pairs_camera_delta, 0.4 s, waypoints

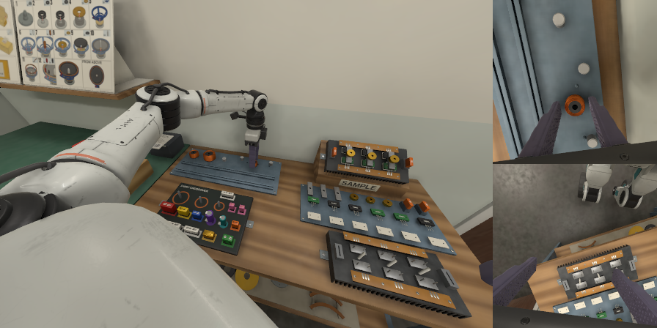R 364 166 171, 0 77 64, -75 -42 50, 128. L 32 -13 716, 0 77 64, 26 -62 74, 48. Base. Head 41 40. Camera 472, 0 -77 -64

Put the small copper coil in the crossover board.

R: position x=+0 y=+0 z=+0 | L: position x=+0 y=+4 z=+3 rotation rx=+0.0 ry=+0.0 rz=+0.0 grip=-40 | base forward=+0 left=+0 turn_left=+0.0
